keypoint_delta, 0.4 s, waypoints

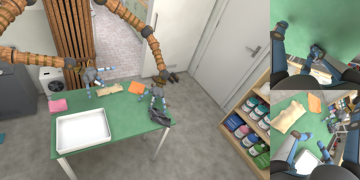R -165 798 848, 69 70 18, 42 -19 -89, 28, tips 0 -24 179, 144 0 160, 0 24 179, -146 0 158. L 234 990 821, -23 88 -41, 45 47 76, 0, tips 0 1 180, 118 0 175, -4 -12 184, -121 0 175. Base. Camera 1860, 7 70 71, 100 -9 0

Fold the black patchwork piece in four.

R500500500498501504502499496t500500500i503500497m500500500r500500500 L500500500t500483490i497500502m504533479r502500501
